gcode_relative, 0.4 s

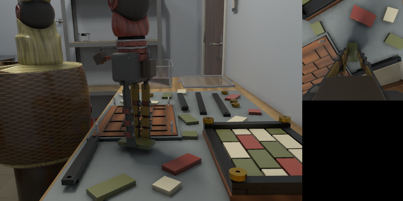R 263 -568 51, 0 -1 -100, -64 -77 1, 35. Camera 140 -1132 268, 26 93 -24, 96 -28 -3

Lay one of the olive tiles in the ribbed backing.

G91 G1 X4.2 Y31.1 Z28.1 A0.1 B-0.4 C-15.2 S22.4
